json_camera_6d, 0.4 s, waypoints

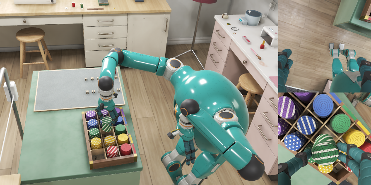R -165 141 1561, -4 78 62, 86 34 -37, 47, tips 0 -32 145, 12 32 146, -12 32 147. L 179 240 1302, -5 77 64, -43 -59 68, 126, tips 0 75 145, 12 -74 147, -12 -74 147. Base. Camera 1242, 6 -78 -63
{"right": {"position": [-0.165, 0.141, 1.561], "rotation": [0.506, -0.521, 0.688, 0.862, 0.344, -0.373], "gripper": 0.047, "thumb": [0.000, -0.032, 0.145], "index": [0.012, 0.032, 0.146], "middle": [-0.012, 0.032, 0.147]}, "left": {"position": [0.179, 0.240, 1.302], "rotation": [-0.900, 0.239, -0.364, -0.432, -0.591, 0.681], "gripper": 0.126, "thumb": [0.000, 0.075, 0.145], "index": [0.012, -0.074, 0.147], "middle": [-0.012, -0.074, 0.147]}, "base": [0.000, 0.000, 0.000]}

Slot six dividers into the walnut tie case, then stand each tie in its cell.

{"right": {"position": [-0.164, 0.149, 1.569], "rotation": [0.505, -0.518, 0.690, 0.862, 0.344, -0.373], "gripper": 0.033, "thumb": [0.000, -0.017, 0.141], "index": [0.012, 0.020, 0.143], "middle": [-0.012, 0.018, 0.144]}, "left": {"position": [0.179, 0.240, 1.302], "rotation": [-0.900, 0.238, -0.365, -0.432, -0.591, 0.681], "gripper": 0.126, "thumb": [0.000, 0.075, 0.145], "index": [0.012, -0.074, 0.147], "middle": [-0.012, -0.074, 0.147]}, "base": [0.000, 0.000, 0.000]}
